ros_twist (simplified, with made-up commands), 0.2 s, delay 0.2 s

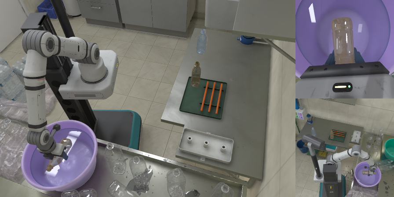R -17 -506 836, 2 8 -100, 99 -16 1, 50. Camera 526 -988 1892, -10 62 -78, 99 7 -8

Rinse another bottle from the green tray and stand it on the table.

twist: {linear: {x: -0.007, y: -0.006, z: -0.151}, angular: {x: 0.06, y: -0.02, z: 0.00}}
gripper: {position: 0.046}
